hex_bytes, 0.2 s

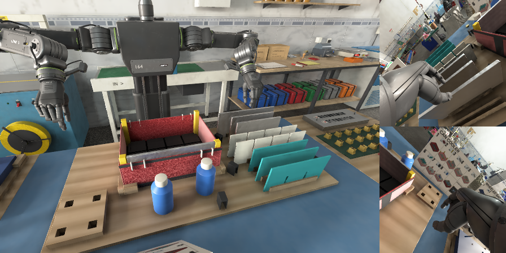R -352 275 460, 0 100 0, 28 0 -96, 21, tips 12 16 104, 13 63 105, 5 37 62, -8 34 55, -18 33 50. L 246 313 705, 1 100 -5, -31 5 95, 14, tips 12 -21 104, 13 -57 105, 6 -36 62, -8 -34 55, -18 -32 50. Base. Camera 482, 1 52 85, 100 -1 0

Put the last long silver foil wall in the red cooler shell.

800800800800800800BE78008008008008008008008008008008008008008008007EE8118FE800800800D37800800800800800800800800800800800800800800800800800800
